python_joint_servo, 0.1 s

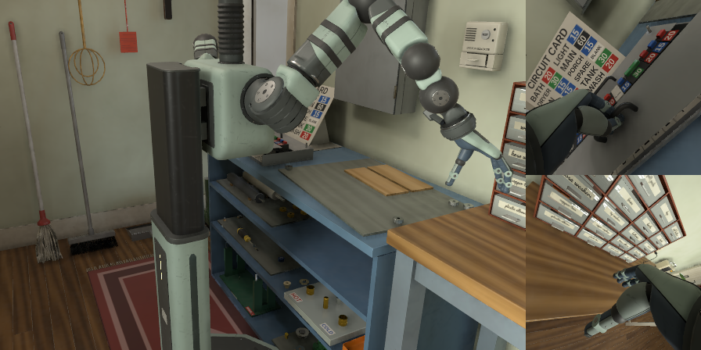R joints 140 5 -78 121 -49 3 -3, 343 -536 248, 0 0 -100, 77 -64 0, 81, tips 13 -10 103, 18 89 104, 3 90 105, -11 90 102. L joints 139 61 -39 74 -35 -19 -53, 414 617 85, 7 -2 -100, -100 5 -7, 0, tips 12 -39 103, 18 -41 105, 4 -40 102, -10 -37 101. Torso joints 754. Base. Camera -446 -1083 566, 45 83 -33, 88 -48 1
right.servo_j([2.451, 0.090, -1.357, 2.106, -0.863, 0.054, -0.061])
right.gripper.move(0.081)
right.move_thumb(0.013, -0.010, 0.103)
right.move_index(0.018, 0.089, 0.104)
right.move_middle(0.003, 0.090, 0.105)
right.move_ring(-0.011, 0.090, 0.102)
left.servo_j([2.418, 1.061, -0.675, 1.284, -0.618, -0.338, -0.927])
left.gripper.move(0.000)
left.move_thumb(0.012, -0.039, 0.103)
left.move_index(0.018, -0.041, 0.105)
left.move_middle(0.004, -0.040, 0.102)
left.move_ring(-0.010, -0.037, 0.101)
torso.move(0.754)
base.move(0.000, 0.000, 0.000)

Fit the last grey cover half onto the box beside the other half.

right.servo_j([2.451, 0.091, -1.357, 2.105, -0.863, 0.055, -0.061])
left.servo_j([2.405, 1.063, -0.659, 1.277, -0.613, -0.338, -0.926])
left.move_thumb(0.021, -0.067, 0.086)
left.move_index(0.015, -0.014, 0.086)
left.move_middle(0.004, -0.035, 0.099)
left.move_ring(-0.009, -0.035, 0.100)
